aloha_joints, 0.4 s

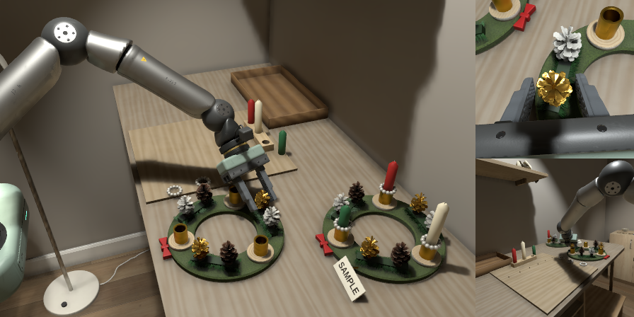R joints -37 58 -49 88 -12 37 90, 671 -92 941, 23 -70 -67, -95 -31 0, 47. Torso joints 539. Camera 387 -767 1572, 26 78 -57, 94 -33 -1
[-0.649, 1.019, -0.853, 1.542, -0.208, 0.638, 1.579, 0.43, 0.539]

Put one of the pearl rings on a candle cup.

[-0.660, 0.998, -0.859, 1.544, -0.211, 0.658, 1.571, 0.43, 0.539]
